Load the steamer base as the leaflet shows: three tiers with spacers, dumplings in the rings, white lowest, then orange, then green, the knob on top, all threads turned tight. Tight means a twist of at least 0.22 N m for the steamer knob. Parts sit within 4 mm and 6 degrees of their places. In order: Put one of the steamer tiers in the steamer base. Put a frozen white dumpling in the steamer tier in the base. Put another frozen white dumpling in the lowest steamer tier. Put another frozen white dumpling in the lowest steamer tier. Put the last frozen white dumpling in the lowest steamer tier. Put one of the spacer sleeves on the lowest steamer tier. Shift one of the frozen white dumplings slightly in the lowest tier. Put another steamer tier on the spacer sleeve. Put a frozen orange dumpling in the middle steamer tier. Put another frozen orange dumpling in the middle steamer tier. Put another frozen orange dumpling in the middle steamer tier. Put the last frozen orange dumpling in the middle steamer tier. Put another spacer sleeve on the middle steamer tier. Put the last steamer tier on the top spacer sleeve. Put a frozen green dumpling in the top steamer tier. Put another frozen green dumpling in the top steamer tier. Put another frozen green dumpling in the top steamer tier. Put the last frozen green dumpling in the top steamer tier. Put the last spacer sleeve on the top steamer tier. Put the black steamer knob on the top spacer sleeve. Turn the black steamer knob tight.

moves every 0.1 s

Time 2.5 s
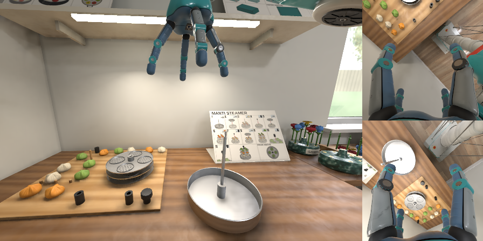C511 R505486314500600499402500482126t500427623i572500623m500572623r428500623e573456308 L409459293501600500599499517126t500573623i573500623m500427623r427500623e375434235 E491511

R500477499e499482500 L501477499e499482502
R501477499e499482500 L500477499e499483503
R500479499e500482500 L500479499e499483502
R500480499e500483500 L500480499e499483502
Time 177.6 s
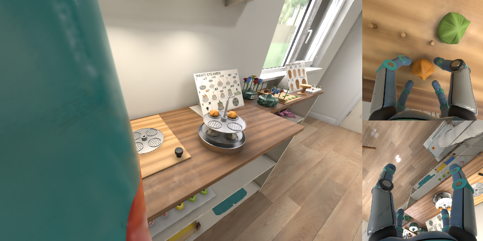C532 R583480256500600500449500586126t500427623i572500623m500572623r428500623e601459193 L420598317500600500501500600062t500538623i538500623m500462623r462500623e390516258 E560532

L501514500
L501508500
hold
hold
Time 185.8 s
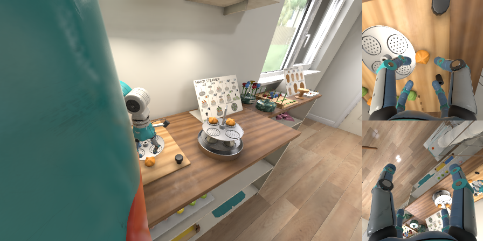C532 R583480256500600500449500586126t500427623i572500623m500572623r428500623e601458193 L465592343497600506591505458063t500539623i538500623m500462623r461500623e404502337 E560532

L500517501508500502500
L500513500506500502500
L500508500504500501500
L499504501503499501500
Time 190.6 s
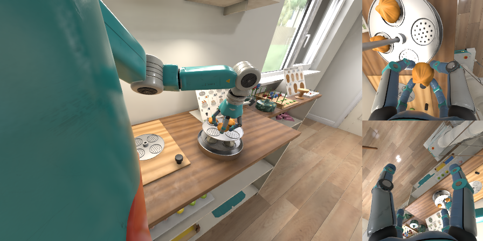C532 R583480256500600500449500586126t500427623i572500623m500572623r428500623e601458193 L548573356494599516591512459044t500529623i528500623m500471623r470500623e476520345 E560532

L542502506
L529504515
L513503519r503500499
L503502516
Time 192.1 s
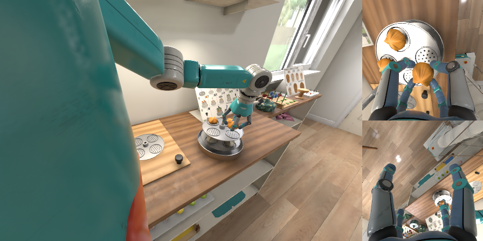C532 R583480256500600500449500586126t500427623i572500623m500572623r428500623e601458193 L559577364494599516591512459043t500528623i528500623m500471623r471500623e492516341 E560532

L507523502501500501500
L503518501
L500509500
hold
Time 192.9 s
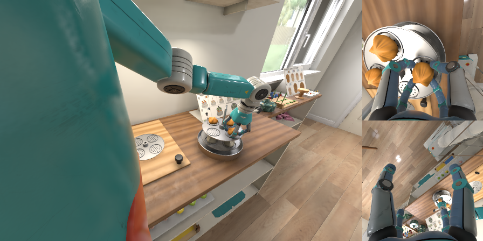C532 R583480256499600500449500586126t500427623i572500623m500572623r428500623e601458193 L561586365493598517590513459043t500528623i528500623m500471623r471500623e496516337 E560532

Lt500501500i501500500m500499500r499500500
Lt500503500i502500500m500498500r498500500
Lt500504500i504500500m500496500r496500500
Lt500505500i505500500m500495500r495500500
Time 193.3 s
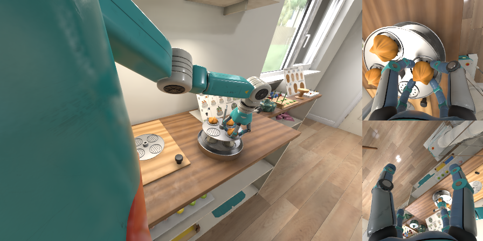C532 R583480256500600500449500586126t500427623i572500623m500572623r428500623e601458193 L561586365493598517590513459047t500530623i530500623m500469623r469500623e496516337 E560532

Lt500509500i507500500m500494500r494500500
Lt500508500m500495500r494500500
Lt500504500r494500500
Lr497500500
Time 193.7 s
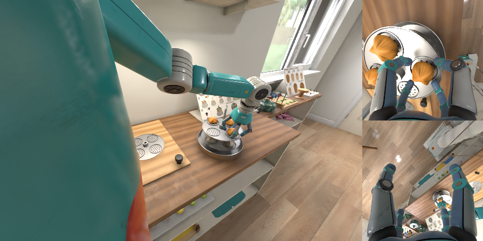C532 R583480256499600500449500586126t500427623i572500623m500572623r428500623e601458193 L561586365493598517590513459061t500538623i536500623m500464623r463500623e496516337 E560532

L499496499t500499500r499500500
L499482499
L498469497e491497509
L491469484
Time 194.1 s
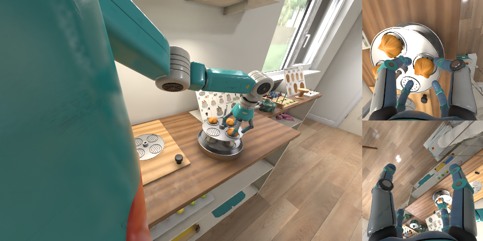C532 R583480256499600500449500586126t500427623i572500623m500572623r428500623e601458193 L561579364494598517590513459061t500537623i537500623m500463623r462500623e494515340 E560532

L481477471
L467486476
L454495488499499500500
L448499503499498500500e449508512
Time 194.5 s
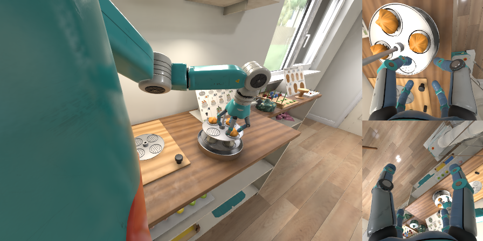C532 R583480256499600500449500586126t500427623i572500623m500572623r428500623e601458194 L548573355494598517591513460061t500537623i537500623m500463623r462500623e479519345 E560532

L449499514499496499500e450504510
L453499524499494499500
L456500530499492499500
L455502530498490498500
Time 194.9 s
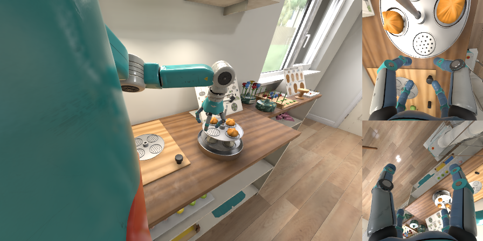C532 R583480256499600500449500586126t500427623i572500623m500572623r428500623e601458193 L528573365494599515594511468061t500537623i537500623m500463623r462500623e459519349 E560532

L453504524498489498500
L450506516499490498500e455496498
L448508509499490498500e453496494
L447509506499490498500e453494492
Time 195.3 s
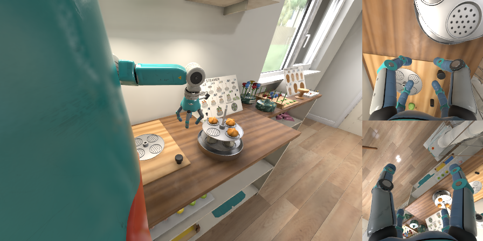C532 R583480256499600500449500586126t500427623i572500623m500572623r428500623e601458193 L507576372495599512598507482061t500537623i537500623m500463623r462500623e439516349 E560532

L446509505499490499500
L447510504498490499500
L448510504498490498500
L447510504499490498500
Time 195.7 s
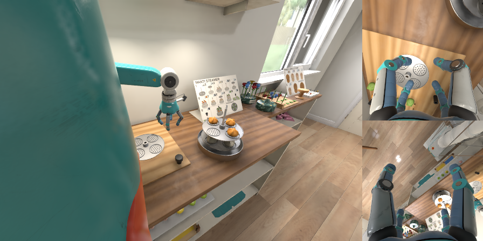C532 R583480256499600500449500586126t500427623i572500623m500572623r428500623e601458193 L484581374496600509600504497061t500537623i537500623m500463623r462500623e420511344 E560532

L447509503499490499500e463488483
L447509503498490499500e466489482
L448510503498490499500e469489482
L448510503499491499500e472488482
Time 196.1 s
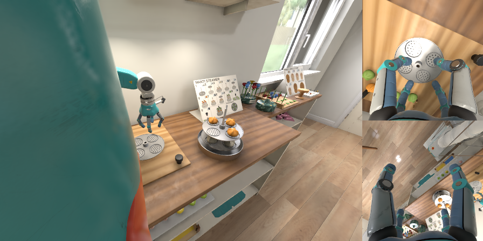C532 R583480256499600500449500586126t500427623i572500623m500572623r428500623e601458193 L461585376497600506599502513061t500537623i537500623m500463623r462500623e405506337 E560532

L447509502499491499500e475490481
L447509502498490499500
L447510501498490499500
L448510501499490499500
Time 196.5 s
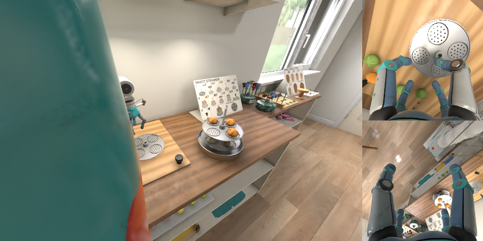C532 R583480256500600500449500586126t500427623i572500623m500572623r428500623e601458193 L438590376498600504596501527061t500537623i537500623m500463623r462500623e395502328 E560532

L448510501499490499500
L447510501498490499500
L447510501498490499500
L448509503499491500500
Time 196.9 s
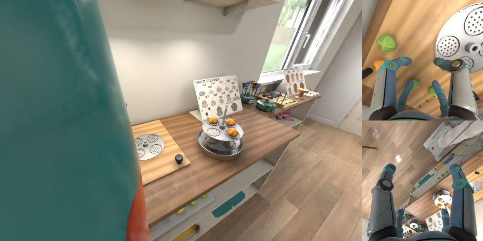C532 R583480256500600500449500586126t500427623i572500623m500572623r428500623e601458193 L415594377500600501591500541061t500537623i537500623m500463623r462500623e390500322 E560532

L448508503499492500500e496507489
L451506507499495500500
L454506509499497500500
L465503510
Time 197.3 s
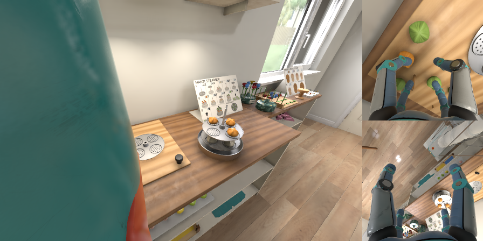C532 R583480256500600500449500586126t500427623i572500623m500572623r428500623e601458194 L394598379500600500587500549061t500537623i537500623m500463623r462500623e390504320 E560532

L476502507
L487500504
L494499501
hold
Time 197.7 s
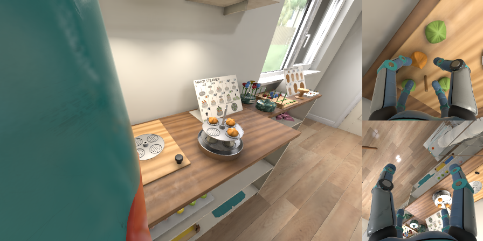C532 R583480256500600500449500586126t500427623i572500623m500572623r428500623e601458193 L387599381500600500587500549061t500537623i537500623m500463623r462500623e391505321 E560532

hold
hold
L500499500
L499501501t500498500i498500500m500502500r503500500
L496509504t500494499i491500498m500509498r508500499
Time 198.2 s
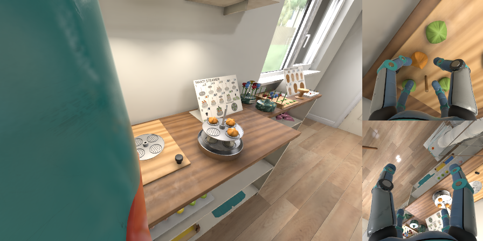C532 R583480256500600500449500586126t500427623i572500623m500572623r428500623e601458194 L387599382500600500587501549060t500537623i537500623m500463623r463500623e392505322 E560532

L494517506501499500500t500498500i498500500m500502500r502500500
L495521505t500493499i490500498m500511498r510500498
L497521503t500502501i503500501m500497501r498500501
L499518501500500500500t500502501
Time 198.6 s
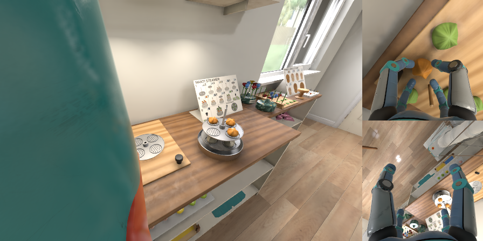C532 R583480256500600500449500586126t500427623i572500623m500572623r428500623e601458193 L385608383500600500587500550047t500532622i530500622m500471622r470500622e399513325 E560532

L500514500
L500508500
hold
hold
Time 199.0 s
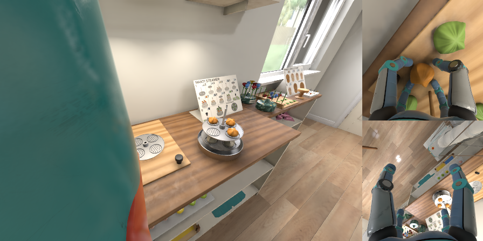C532 R583480256500600500449500586126t500427623i572500623m500572623r428500623e601458193 L385612384500600500587500550056t500535623i535500623m500465623r465500623e404516327 E560532

L499499499
Lt500495500i496500500m500505500r505500500
Li495500500
Lt500494500i495500500m500505500r505500500
Lt500494500i495500500m500505500r505500500
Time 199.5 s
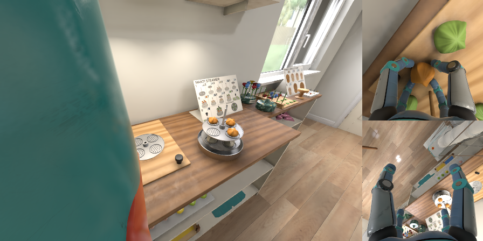C532 R583480256500600500449500586126t500427623i572500623m500572623r428500623e601458193 L385612383500600500587500550047t500530623i531500623m500469623r469500623e404516327 E560532

Lt500495500i495500500m500505500r505500500
Lt500499500i495500500m500501500r501500500
Lt500497499i496500499m500505499r504500499
Lm500505498
L500496500r505500498
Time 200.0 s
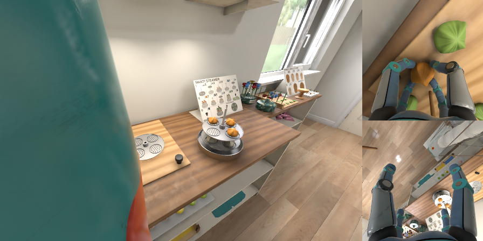C532 R583480256500600500449500586126t500427623i572500623m500572623r428500623e601458193 L385612383500600500587500550044t500528624i529500623m500471624r471500624e404516327 E560532

L500483500i497500499
L500468498
L507463489e465469480
L516466480500499500500
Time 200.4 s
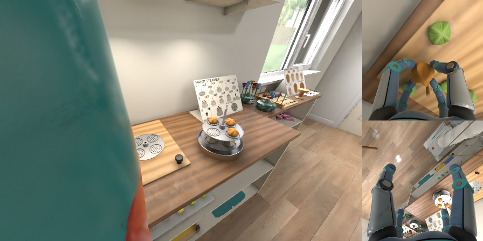C532 R583480256500600500449500586126t500427623i572500623m500572623r428500623e601458193 L387600381499600500587500550044t500528624i529500623m500471623r471500623e393507322 E560532

L531474483500495500500
L546483492500492499500
L553489499500491499500
L554490501500490499500
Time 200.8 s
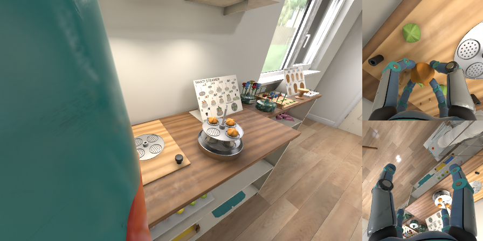C532 R583480256500600500449500586126t500427623i572500623m500572623r428500623e601458193 L406593378499600501581500559043t500528624i529500623m500471623r471500623e388499320 E560532

L554489501500489499500e509503513
L553489501500489500500e511506513
L553489501500490500500
L553489501500490500500
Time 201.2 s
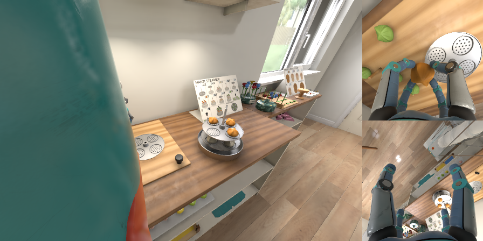C532 R583480256500600500449500586126t500427623i572500623m500572623r428500623e601458193 L430588378500600501570500571043t500528624i529500623m500471623r471500623e392500325 E560532

L553489500500490499500
L553490499500490499500
L553489500500490500500
L552489500500489500500
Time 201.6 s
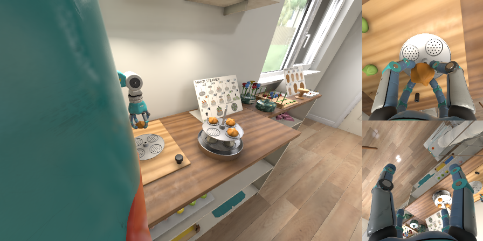C532 R583480256500600500449500586126t500427623i572500623m500572623r428500623e601458193 L453584379500600501559500581043t500528624i529500623m500471623r471500623e401505333 E560532

L553489499500489500500
L553490498500490500500t500497499m500503500r503500500e532519515
L553489498500490499500e534519513
L553489498500490499500e537518513
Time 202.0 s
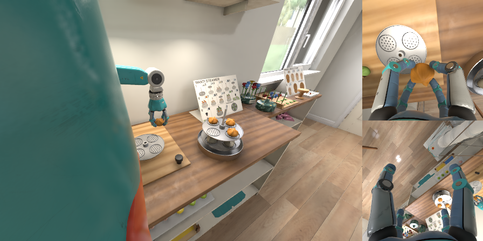C532 R583480256500600500449500586126t500427623i572500623m500572623r428500623e601458193 L476580378500600500545500589042t500527623i528500623m500471623r471500623e414512340 E560532

L553489498500490500500
L552490497500490500500
L552489497500490500500
L552489497500490500500
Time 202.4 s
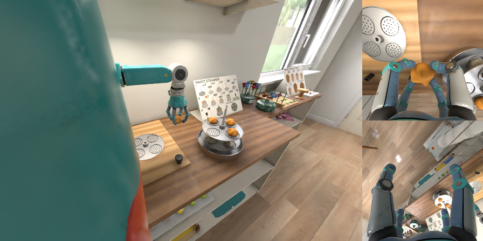C532 R583480256500600500449500586126t500427623i572500623m500572623r428500623e601458193 L499576377499600500531500595042t500527623i528500623m500471624r471500624e432518345 E560532

L553490495500491499500
L553491493501492499500
L552494489501493500500
L550497486500495500500
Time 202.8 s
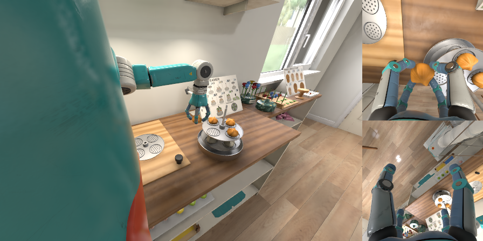C532 R583480256500600500449500586126t500427623i572500623m500572623r428500623e601458193 L522574374499600500520500598042t500527623i528500623m500472624r471500624e452521347 E560532

L549499483e546507493
L544501482
L534502484
L523501489501499499500
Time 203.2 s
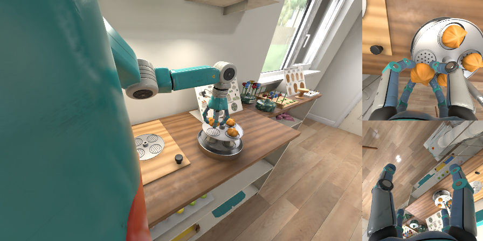C532 R583480256499600500449500586126t500427623i572500623m500572623r428500623e601458193 L540575367499600500519500598042t500527623i528500623m500472624r471500624e470523345 E560532

L513500493
L505499496500500500500
hold
hold
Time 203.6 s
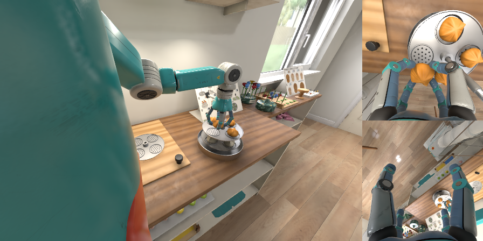C532 R583480256500600500449500586126t500427623i572500623m500572623r428500623e601458193 L542575366500600500519500598042t500527623i528500623m500472624r471500624e474523344 E560532

hold
hold
hold
hold
hold
